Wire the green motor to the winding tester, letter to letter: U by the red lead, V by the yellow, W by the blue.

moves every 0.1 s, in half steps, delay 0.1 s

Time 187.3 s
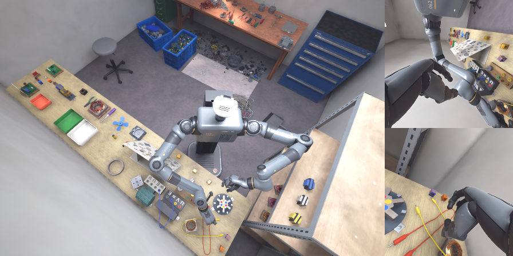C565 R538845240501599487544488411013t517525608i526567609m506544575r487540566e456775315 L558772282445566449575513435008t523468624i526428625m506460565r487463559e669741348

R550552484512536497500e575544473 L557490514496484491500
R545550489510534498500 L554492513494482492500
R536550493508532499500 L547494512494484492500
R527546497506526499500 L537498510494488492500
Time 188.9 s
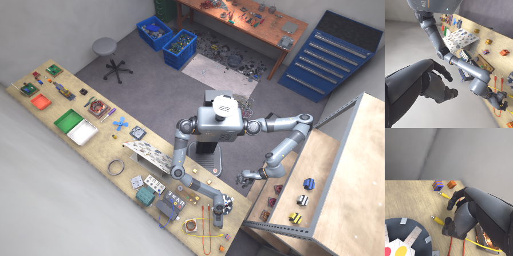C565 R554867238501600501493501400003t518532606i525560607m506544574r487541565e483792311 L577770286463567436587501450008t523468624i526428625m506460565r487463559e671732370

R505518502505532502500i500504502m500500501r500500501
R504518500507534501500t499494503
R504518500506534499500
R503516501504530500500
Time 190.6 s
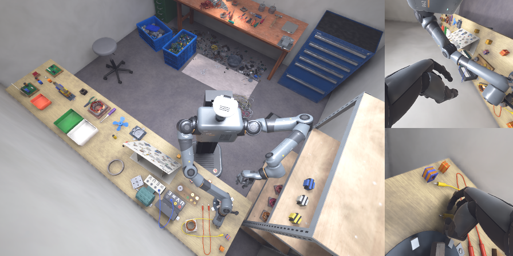C565 R555878238501600508453507412009t517529608i525564609m506544575r487540566e502798314 L577770286463567436587501450008t523468624i526428625m506460565r487463559e671732370

R500508500
R500504500
hold
hold
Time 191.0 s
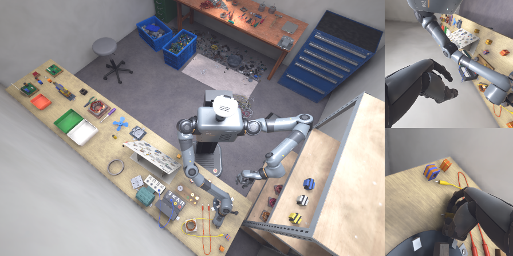C565 R556880238501600508453507412009t517529608i525564609m506544575r487540566e503798315 L577770286463567436587501450008t523468624i526428625m506460565r487463559e671732370

hold
R500504500
R500508500
R500508500
R500500500
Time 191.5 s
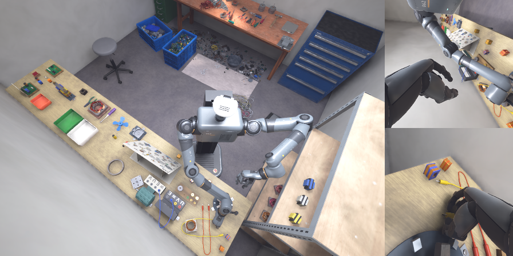C565 R556880238501600507453507412008t517529608i525563608m506544575r487540566e504798315 L577770286463567436587501450008t523468624i526428625m506460565r487463559e671732370

Ri500501501
R500500500
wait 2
Ri500501501
Rt500502500i500499501
Rt500505500i500495500
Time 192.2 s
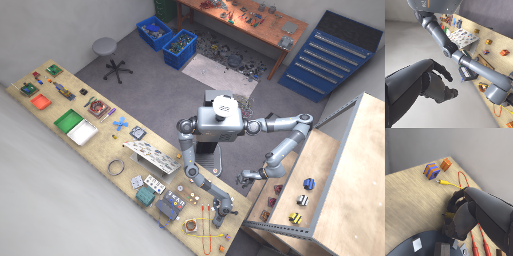C565 R556880238501600508453507412009t517529608i525564609m506544575r487540566e503798315 L577770286463567436587501450008t523468624i526428625m506460565r487463559e671732370

hold
Ri500495500
Rt500502500i500495500
Rt500497500i500499500
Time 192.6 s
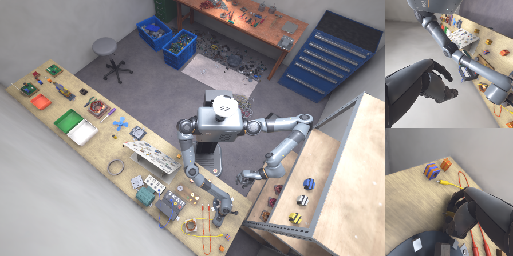C565 R556880238501600508453507412002t517533608i525559609m506544575r487540566e503798315 L577770286463567436587501450008t523468624i526428625m506460565r487463559e671732370

Rt500500499i500498499m500500499
R501502502t501504497i500497497m500500497r500500497
R501504502t501506497i500495497
Rm500500497r500500497
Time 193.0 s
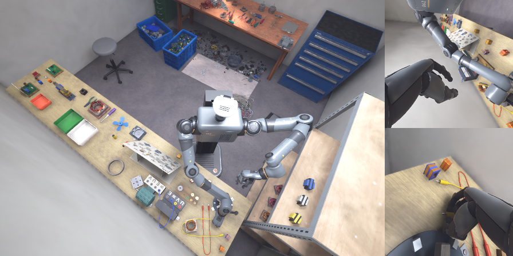C565 R556880238501600508453507412001t517533607i525557608m506544573r487541565e504798315 L577770286463567436587501450008t523468624i526428625m506460565r487463559e671732370

R498502501t501506498i500494498m500500497r500500497
Rm500500497r500500497
R500504500m500500497r500500497
R500504500m500500497r500500497
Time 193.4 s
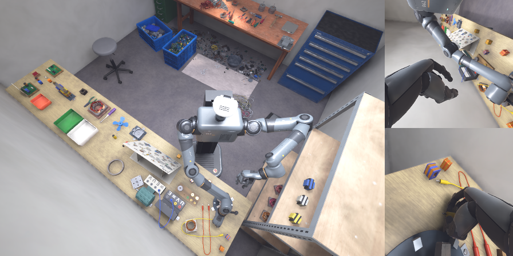C565 R556881238501600507453507412001t517533607i525556608m506544569r487541561e504798315 L577770286463567436587501450008t523468624i526428625m506460565r487463559e671732370

Rm500500497
R500502500m500500497r500501497
hold
Rm500501498
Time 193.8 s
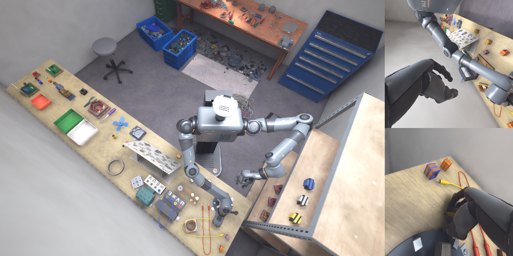C565 R556880238501600507453507412001t517533607i525556608m506544566r487541558e504798315 L577770286463567436587501450008t523468624i526428625m506460565r487463559e671732370

Rm500501498r500501499
hold
hold
R498482501
R498458501498500501500
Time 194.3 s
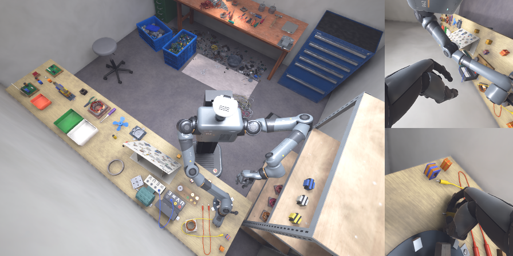C565 R556879238501600508453507412001t517533607i525556608m506545563r486542557e502798315 L577770286463567436587501450008t523468624i526428625m506460565r487463559e671732370

R489434500492494501500
R479422503485486500500 L498498501
R462416504480480500500e398472488 L495486502
R448416506477476502500e389466497 L489472500502500499500
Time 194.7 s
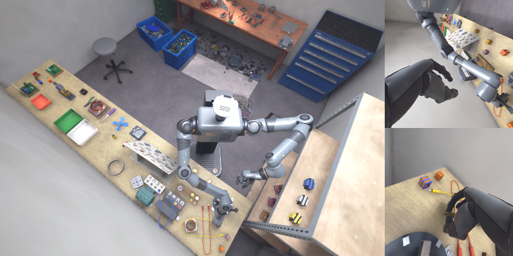C565 R551863238501600497462498408001t517533607i525556608m506545563r486542557e486794312 L577769286462567436587501450008t523468624i526428625m506460565r487463559e671733370

R440414507474472501500e385462508 L487458499507500497500
R435416507476470500500e386458518 L486444498512500497500
R432418504478470499500e390458529 L486436498514500498500
R428418501478470499500e394452538 L487432499514502498500
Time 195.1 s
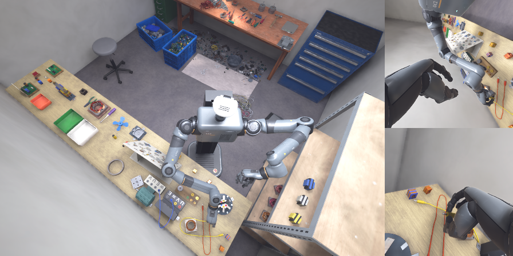C565 R537845239503598479482480404001t517533607i525556608m506545563r486542557e461785315 L574757286464572441587503450008t523468624i526428625m506460565r487463559e670734363

R428420500479470498500e400448547 L488432499515502500500
R425418499480468496500e403446558 L488428499516500502500
R425420499482468495500e413442565 L488430499517500503500
R427416498482468495500e426438566 L490430498518502505500
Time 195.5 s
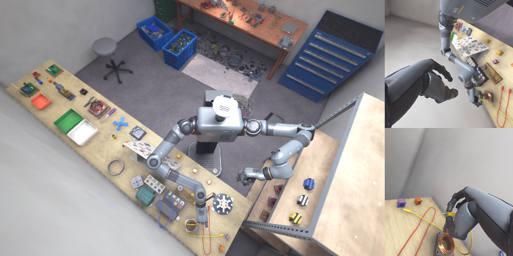C565 R522827238513593466504465406001t517533607i525556608m506545563r486542557e440773327 L571742286463579451586510451008t523468624i526428625m506460565r487463559e668734353

R436412494484468494500 L493430499517504508500
R448408491486470493500 L495430498517504510500
R463400486486470493500 L495430498518502512500
R478396481486468493500 L495432498516502512500
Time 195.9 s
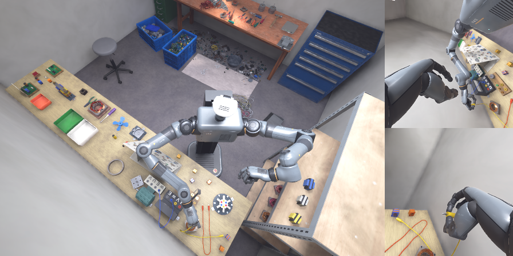C565 R510806236526588460523454414001t517533607i525556608m506545563r486542557e430761339 L569727286456582463584523451008t523468624i526428625m506460565r487463559e664733343

R489394481488468492500 L495432498517504514500e479508457
R499394483489470490500 L495434498518506516500e476520447
R512396488491470489500 L497440497518506516500e475524448
R521396493491470489500 L497442497516506517500e474524452
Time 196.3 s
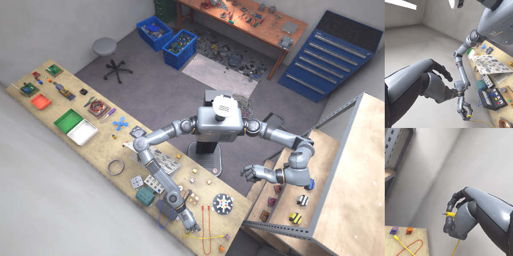C565 R511783232541582460539445426001t517533607i525556608m506545563r486542557e430747341 L568712286446580476579539452008t523468624i526428625m506460565r487463559e659736333

R529398500492470486500 L497446497516506517500e471518454
R536400506492470486500 L496446500516506517500e471516460
R539400509493472485500 L494450501514506518500e473516464
R539400509493472485500 L493454499514506518500e471516465
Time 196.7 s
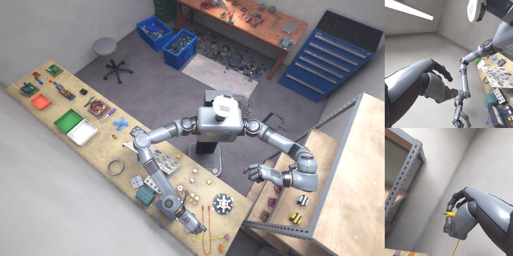C565 R519760233558574466547436440001t517533607i525556608m506545563r486542557e434735339 L567700287435575488570554454008t523468624i526428625m506460565r487463559e653740324

R537402510495472485500 L495456498514506518500e469516466
R536402512494472483500 L495458498514508518500e472518471
R535404519494474481500 L493460499514508518500e469518470
R530404528494474481500 L491462500514508518500e467520471
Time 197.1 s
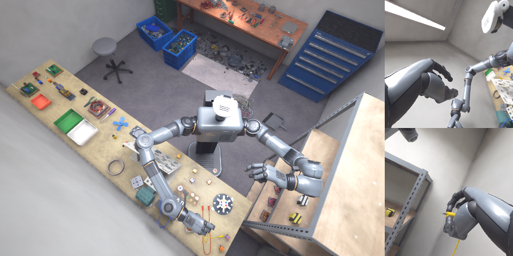C565 R527738236573565477550427453001t517533607i525556608m506545563r486542557e439729335 L565690286425566500560568457008t523468624i526428625m506460565r487463559e646744317

R524402535495474480500 L491464500513508518500e469520474
R521406541495476478500 L491466500513508518500e467524475
R519410546496476477500 L492468501514508518500e464524474
R514412551496476477500 L491468500513508518500e463520475
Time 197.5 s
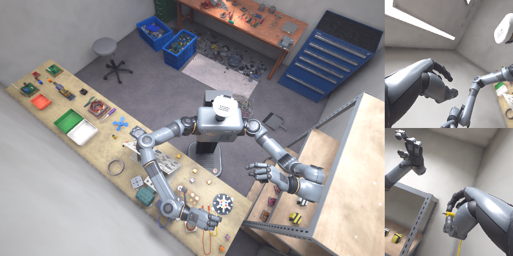C565 R533717245585551490545418465001t517533607i525556608m506545563r486542557e441727334 L563682287417555512547579462008t523468624i526428625m506460565r487463559e639748311

R511412559495478474500 L488470499513508520500e463522477
R508416562495478474500 L489472500513510520500e459524477
R506418563494478472500t501506498i500494497r500501500 L489472500513510518500e458522479
R507416565496480471500 L488474499513510518500e464516483
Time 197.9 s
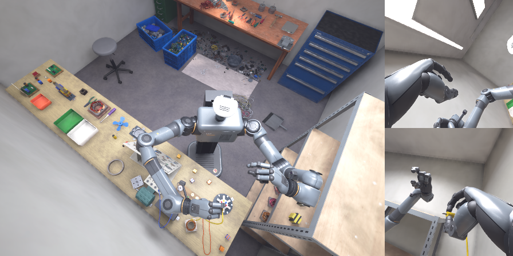C565 R535697259594533503533409475001t517533607i525556608m506545563r486542557e440727335 L561676287411540522532589467008t523468624i526428625m506460565r487463559e630753306

R508418562496482471500e494510501 L489476500513510518500e473516488
R509418564495482469500e497510497 L487476501513510518500e468520488
R509420564494482468500e499504498 L487478501513510518500e459522487
R509418564493484466500e503500497 L485478500511510519500e462518489
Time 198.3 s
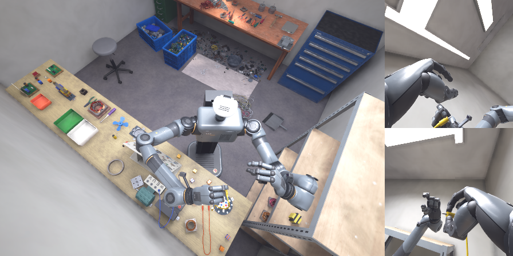C565 R537678273598512516515403482001t517533607i525556608m506545563r486543557e440728335 L558670287409525533517595474008t523468624i526428625m506460565r487463559e623756303

R509418564493486466500e506500493 L478468499509508516500e465498491
R511420563493486466500e507498492 L470458500507504510500
R509426559493488470500 L464456503
R508438551494494476500 L466462502
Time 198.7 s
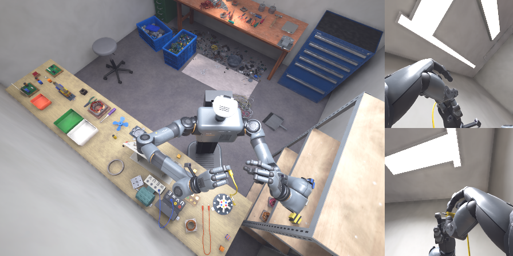C565 R538660287596489526492401487001t517533607i525556608m506545563r486543557e441727334 L552661287409516537508597478008t523468624i526428625m506460565r487463559e616753302

R506452539498496486500 L472470501
R504466524 L478480501
R501482513500500500500 L488490499
R502496504 L497498499
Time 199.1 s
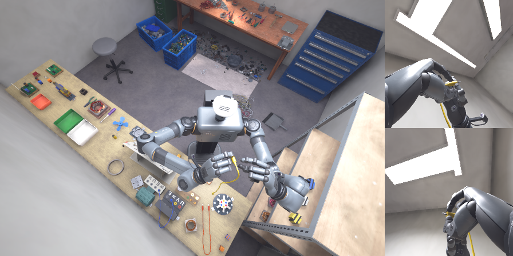C565 R539652293595483527486402488001t517533607i525556608m506545563r486543557e442726334 L547657287409516537508597478008t523468624i526428625m506460565r487463559e612748301

hold
hold
R500500500
hold
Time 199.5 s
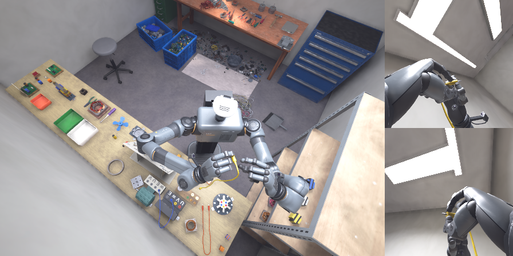C565 R539652293595483527486402488001t517533607i525556608m506545563r486543557e442726334 L547657287409516537508597478008t523468624i526428625m506460565r487463559e612748301

L496494502500502500500
L491486504498502501500
L488480508496504500500
L484474509495504498500
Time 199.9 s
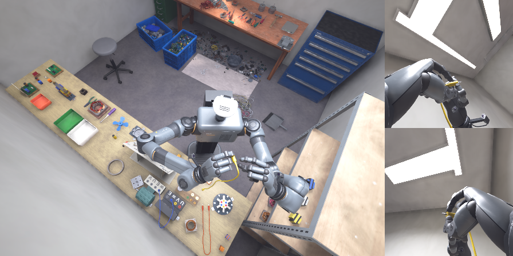C565 R539652293595483527486402488001t517533607i525556608m506545563r486543557e442726334 L546654287409516539508597477008t523468624i526428625m506460565r487463559e610745302

L479476507
L477484504497502499500
L480492500
L483498497
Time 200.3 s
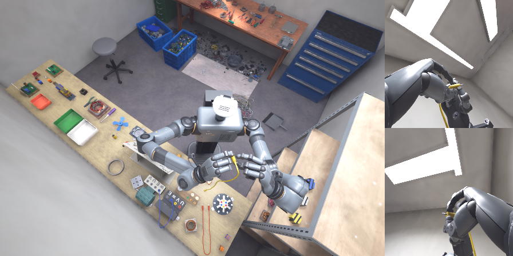C565 R539652293595483527486402488001t517533607i525556608m506545563r486543557e442726334 L541651289410518540508596474008t523468624i526428625m506460565r487463559e606739302

hold
hold
hold
hold
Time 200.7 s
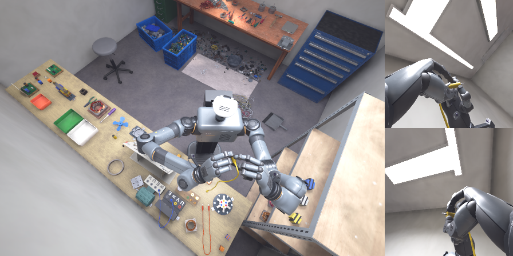C565 R539652293595483527486402488001t517533607i525556608m506545563r486543557e442726334 L540651288410518540508596474008t523468624i526428625m506460565r487463559e605739302

hold
hold
hold
hold
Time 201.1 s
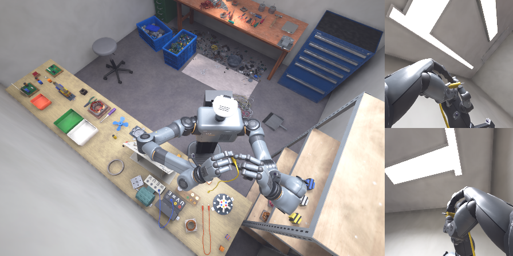C565 R539652293595483527486402488001t517533607i525556608m506545563r486543557e442726334 L540651288410518540508596474008t523468624i526428625m506460565r487463559e605739302

hold
hold
hold
hold
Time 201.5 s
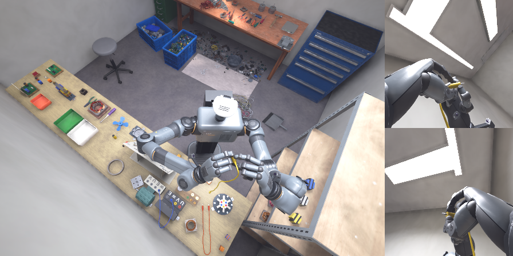C565 R539652293595483527486402488001t517533607i525556608m506545563r486543557e442726334 L540651288410518540508596474008t523468624i526428625m506460565r487463559e605739302

hold
hold
hold
hold
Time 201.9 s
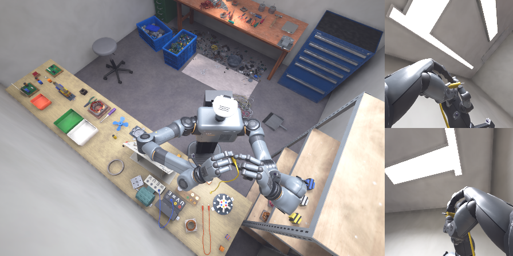C565 R539652293595483527486402488001t517533607i525556608m506545563r486543557e442726334 L540651288410518540508596474008t523468624i526428625m506460565r487463559e605739302

L496498502
L495498502
hold
L496500502
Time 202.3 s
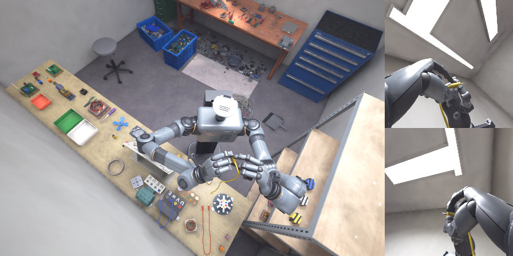C565 R539652293595483527486402488001t517533607i525556608m506545563r486543557e442726334 L540650288410518540508596474007t523468624i526428625m506460565r487463559e605739302

hold
hold
Lt500497500i500502500
Lt501485497i499507501
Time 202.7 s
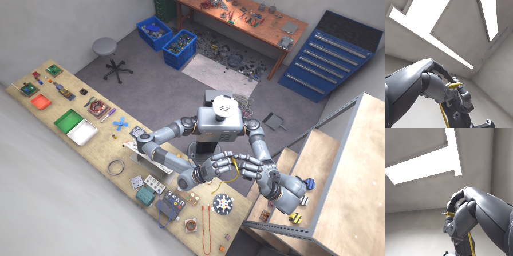C565 R539652293595483527486402488001t517533607i525556608m506545563r486543557e442726334 L540650288410518540508596474007t523468624i526429625m506460565r487463559e605739302

Li499515496
Lt501487497i499515496
Lt502484494i499515495
Lt503478490i499515495
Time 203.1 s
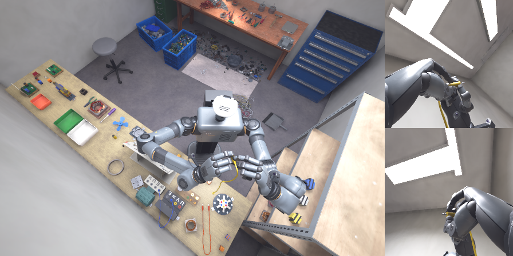C565 R539652293595483527486402488001t517533607i525556608m506545563r486543557e442726334 L539651288410518540508596474000t524460624i525436624m506460565r487463559e605739302

Lt503476489
Lt503474486i499515494
Lt504472484
Lt505469482
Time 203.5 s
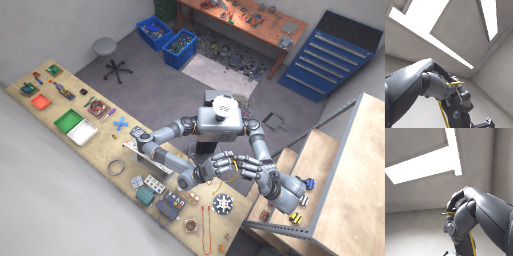C565 R539651293595483527486402488000t516534607i525556609m506545563r486543557e442726334 L539651288410518540508596474000t524457622i525434624m506460565r487463559e605739302

Lt505468480
hold
Rt502505499
Rt501502499i500497498
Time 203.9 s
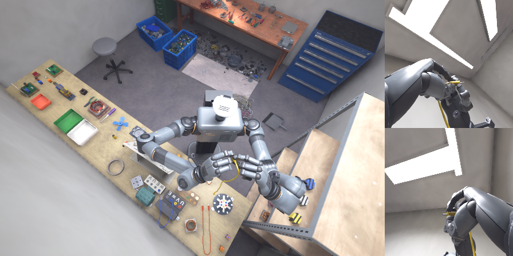C565 R539651293595483527486402488000t516534607i525557609m506545563r486543557e442726334 L539651288410518540508596474000t524454621i525431624m506460565r487463559e605739302

R499504498t500499500i500499500
R497504497i500501500
Rt500498500i500501500
R483504492t500497500i500501499
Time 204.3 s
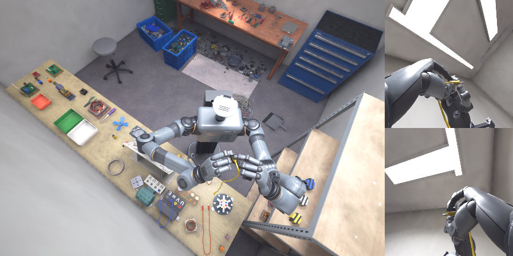C565 R539652293595483527486402488003t516533607i525560610m506545563r486543557e442726334 L539651288410518540508596474000t524451619i526429625m506460565r487463559e605739302

R466508487t500495500i500502499
R446520482496502502500t501490500i501509498m500499505r500498504
R434532484490502507500t501487501i501514499m500500506r500497506
R435552481483504512500t501487503i501516501m500500506r500498507e481508522
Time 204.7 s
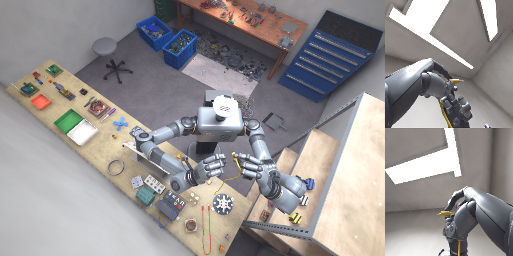C565 R528656290596486526488401491016t516524607i526568608m506544567r487541560e438728337 L539650288410518540508596474000t526447618i526426625m506460565r487463559e605739302

R448570482475504518500t501490502m500500506r500499506e487508515
R458578484470506520500m500500505r500500504e490512507
R462580484470506520500i500502501m500499504e493512503
R467580486470506520500r500500501
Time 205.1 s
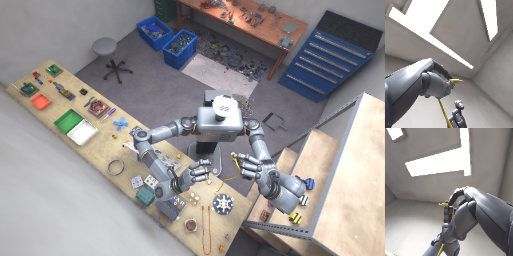C565 R518673286597504522502401512031t517514609i527579610m506544573r487540566e435731340 L539651288410518540508596474000t526447618i526426625m506460565r487463559e605739302

R471580489470506522500m500500501r500500501
R479580492470506522500m500500501
R489582494470506520500
R496582495470506520500
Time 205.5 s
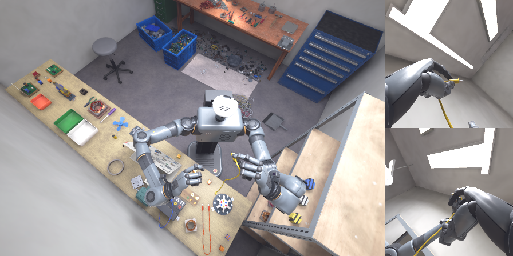C565 R513692284596524514518408534031t517514609i527579610m506544575r487540567e433734341 L539651288410518540508596474000t526447618i526426625m506460565r487463559e605739302

R501582497470506522500
R502584499469506523500e494500511
R502584499470506520500
R502582499470506520500
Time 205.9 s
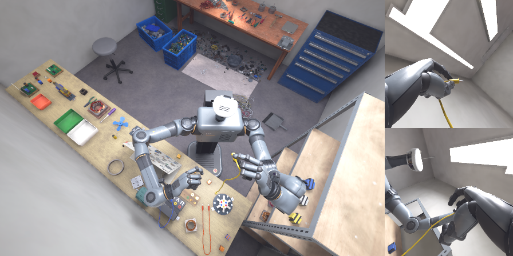C565 R513711283592540501533422553031t517514609i527579610m506544575r487540567e432735343 L539651288410518540508596474000t526447618i526426625m506460565r487463559e605739302

R502584499470506522500
R502584499470508522500
R504584498471508519500
R504584498471506519500
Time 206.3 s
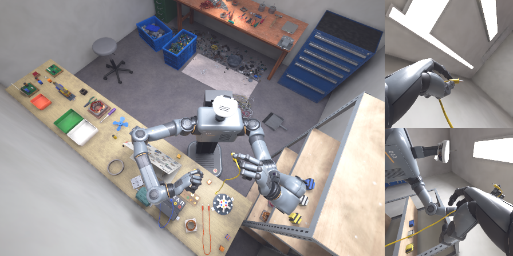C565 R514730282584552486547442566031t517514609i527579610m506544575r487540567e429737347 L539651288410518540508596474000t526447618i526426625m506460565r487463559e605739302

R504584500470506522500
R507584501470508520500
R514584502470506520500
R520586504470506522500e494498520
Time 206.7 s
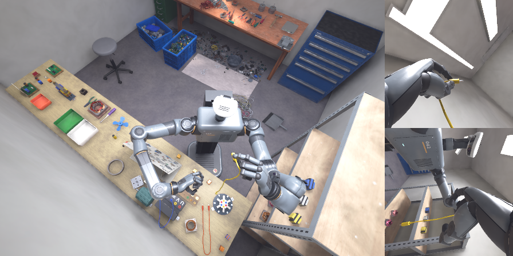C565 R515750281574559469558466574031t517514609i527579610m506544575r487540567e427738352 L539651288410518540508596474000t526447618i526426625m506460565r487463559e605739302

R527586506470508520500e496496520
R529578507473508519500
R527570506477506517500
R520556506482504513500
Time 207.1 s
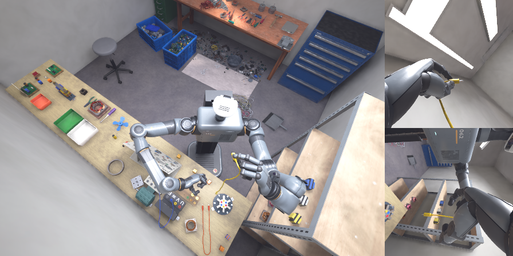C565 R521768282564561452565491575031t517514609i527579610m506544575r487540567e426738355 L539650288410518540508596474000t526447618i526426625m506460565r487463559e605739302

R515538504486502508500
R508522503492502506500
hold
hold
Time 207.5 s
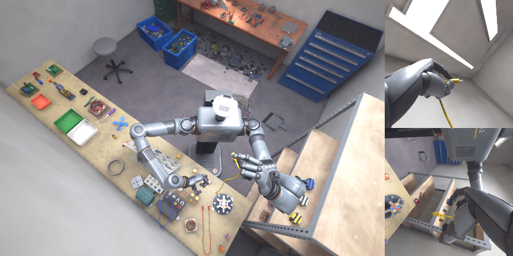C565 R523773282560560447567499575031t517514609i527579610m506544575r487540567e426739356 L539651288410518540508596474000t526447618i526426625m506460565r487463559e605739302

hold
Rt508511502i499494503m500498492r500498494
Rt508525499
Rt506527498i499494503m500498493r500498494
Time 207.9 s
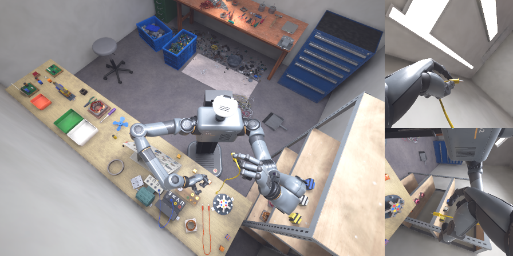C565 R523773282560560447567499575019t523523611i526575613m506542569r487539562e426738356 L539651288410518540508596474000t526447618i526426625m506460565r487463559e605739302

Rt502522497i499493502m500498495
Rt501511498i499493502
Rt501505500i499493502m500499498
Rt500501502i499493502
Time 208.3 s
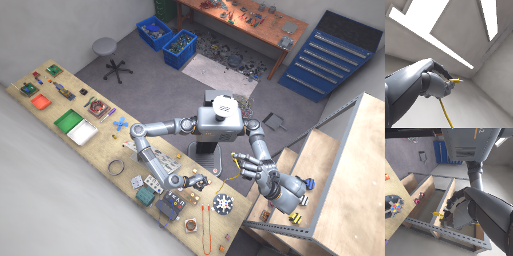C565 R523773282560560447567499575000t525545608i526567616m506540564r487538560e426738356 L539651288410518540508596474000t526447618i526426625m506460565r487463559e605739302

Rt500499504i499493502
Rt499498505i499493501
Rt500497506i500496501
Rt500497506i500499502
